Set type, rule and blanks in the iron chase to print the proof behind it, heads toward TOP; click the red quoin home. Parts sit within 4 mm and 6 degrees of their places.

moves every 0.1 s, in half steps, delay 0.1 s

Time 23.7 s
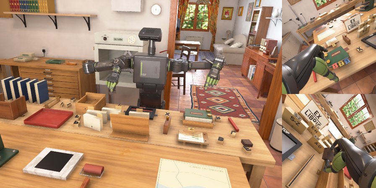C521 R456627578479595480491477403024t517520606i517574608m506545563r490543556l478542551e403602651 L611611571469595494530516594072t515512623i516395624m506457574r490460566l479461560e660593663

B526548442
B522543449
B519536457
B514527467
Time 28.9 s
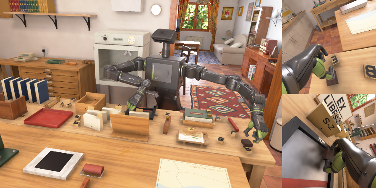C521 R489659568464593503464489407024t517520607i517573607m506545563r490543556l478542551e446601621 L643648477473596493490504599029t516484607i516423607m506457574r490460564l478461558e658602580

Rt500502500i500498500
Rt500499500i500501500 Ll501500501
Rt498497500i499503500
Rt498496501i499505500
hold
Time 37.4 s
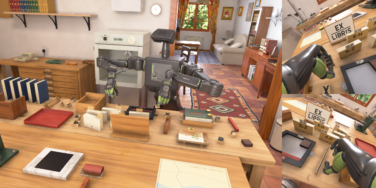C521 R461640588528595486476493403031t516515607i516578607m506543574r490540566l479539560e421598689 L527637552471596492514512598024t517480607i517427607m506455563r490458556l478458551e617607557

L417540562507506499500e399526498
L428536554507506499500e414516503
L442528543506506501500
L459520531504504500500t499494498r500499500
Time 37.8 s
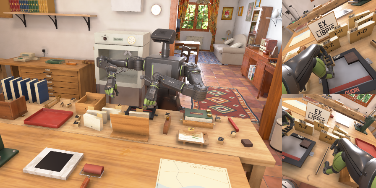C521 R460640589528595486476493403031t516515607i516578607m506543574r490540566l479539560e421598690 L508646566473596499518507598024t517480607i517427607m506455563r490458556l478458551e594613556

L474512523
L488504512502500501500
L498500504
hold
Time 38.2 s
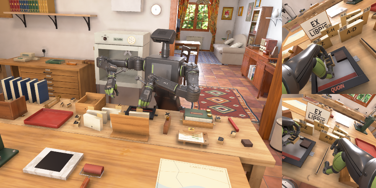C521 R460640589528595486476493403031t516515607i516578607m506543574r490540566l479539560e421598689 L501650572473596501520504598024t516480607i517427607m506455563r490457556l478458551e586615557

hold
hold
hold
L504498500
L507500499
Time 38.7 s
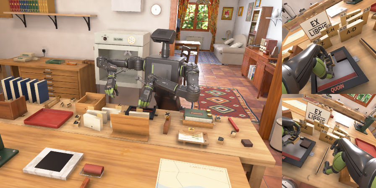C521 R461640588528595486476493403031t516515607i516578607m506543574r490540566l479539560e421598689 L501650572473596502520504598024t516480607i517427607m506455563r490457556l478458551e586615557

hold
hold
hold
Le499488497
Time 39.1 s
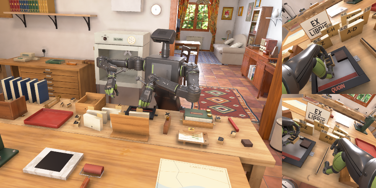C521 R461640588528595486476493403031t516515607i516578607m506543574r490540566l479539560e421598689 L502650571473596502520504598024t516480607i517427607m506455563r490457556l478458551e587616557

Le499464493
L502496501e497452492
Le496450494
Le497464496
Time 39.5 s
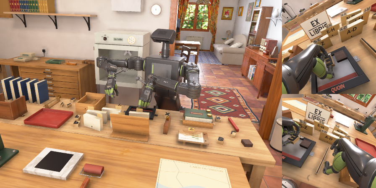C521 R461640588528595486476493403031t516515607i516578607m506543574r490540566l479539560e421598689 L502650571473596502520504598024t516480607i517427607m506455563r490457556l478458551e586609556

hold
hold
hold
L495508496503502504500
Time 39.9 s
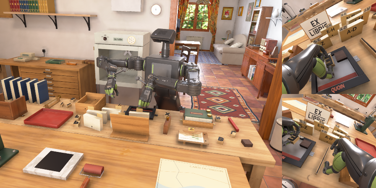C521 R461640588528595486476493403031t516515607i516578607m506543574r490540566l479539560e421598689 L502650571473596502520504598024t516480607i517427607m506455563r490457556l478458551e586605556

L489520490504502506500
L489526486
L494524484501500503500
L496520489499500502500
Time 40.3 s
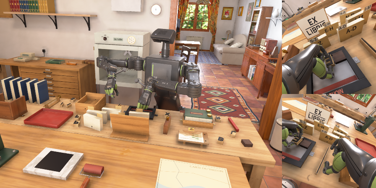C521 R461640588528595486476493403031t516515607i516578607m506543574r490540566l479539560e421598689 L499654569470595504521503598024t516480607i517427607m506455563r490457556l478458551e587608556

L498516495495500502500
L496508498495500502500
L496504498495500502500
L498502499497500501500
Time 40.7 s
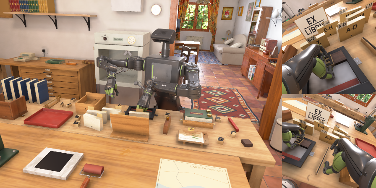C521 R461640589528595486476493403031t516515607i516578607m506543574r490540566l479539560e421598689 L498658567469595501521505598024t516480607i517427607m506455563r490457556l478458551e587610556

L499500497
hold
hold
Lt501496499i501505499
Lt500499500i500502500
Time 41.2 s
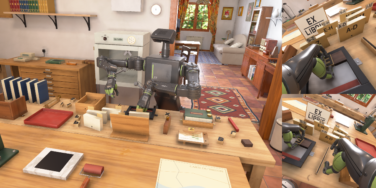C521 R461640589528595486476493403031t516515607i516578607m506543574r490540566l479539560e421598689 L498658567469595501521506598024t515480607i517427607m506455563r490457556l478458551e587611556

Lt500501500i500499500
Lt499503500i499497500
Lt499505501i499495500
hold
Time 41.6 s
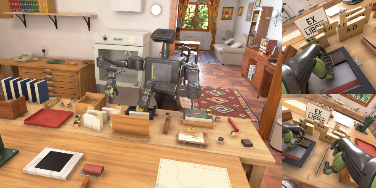C521 R460640588528595486476493403031t516515607i516578607m506543574r490540566l479539560e421598689 L497658567469595501521506598027t515482607i516425608m506455563r490457556l478458551e587611556

Lt501502500m500501503r500501502l500501501
Li500499500m500501506r500503503l501502505
L504498502r500502506l500501503
Lm500500506r500501504l501502505
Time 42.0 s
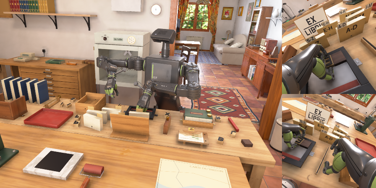C521 R461640589528595486476493403031t516515607i516578607m506543574r490540566l479539560e421598689 L497658567469595501521506598031t515485607i516422608m506456567r490459558l478459554e587611556

L504496502m500500505l501501504
L504482500m500501505r500500502
R504496500 L507464499r500500502e502476496
R517490497 L513440495498494499500r500500502l500500502e503460493
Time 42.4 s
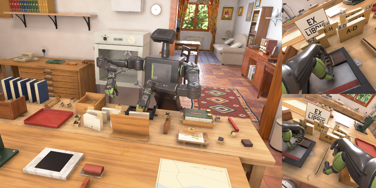C521 R461640588528595486476493403031t516515607i516578607m506543574r490540566l479539560e421598689 L498656567469595501521506598030t516485607i516422608m506456573r490460562l479461558e587610556

R532484493 L525422490497488501500r500500502e507458495
R549478486497500501500 L546416478497480501500r500500502e526454492
R566474478495502502500 L568418464497474501500r500500502
R587480471496504503500e503494415 L590446452497470501500
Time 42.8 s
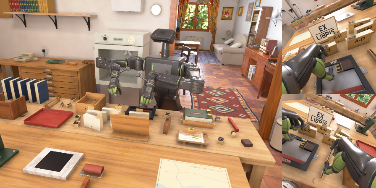C521 R468636586528595484475491403031t516515607i516578607m506543574r490540566l479539560e421598684 L505639563469595495509508599030t516485607i516422608m506457574r490460565l478461560e590601555

R604486463496504503500e506490390 L603476443498466499500
R614492461 L610492437498464499500
R615496464497502501500 L610498437496462498500e585486507
R614504470500504500500 L607498438496460498500e581474512
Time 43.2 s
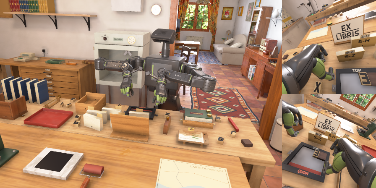C521 R491634577526595481473488404031t516515607i516578607m506543574r490540566l479539560e423596661 L527634549471595486483510598030t516485607i516422608m506457574r490460566l478461560e607597554

R615512477 L605496442498458499500e575486516
R616522485503502499500 L608498441501456498500e568494519
R613532490504500500500 L608500441501454498500e565482522
R610534493505500498500 L609496444498454499500e559484524
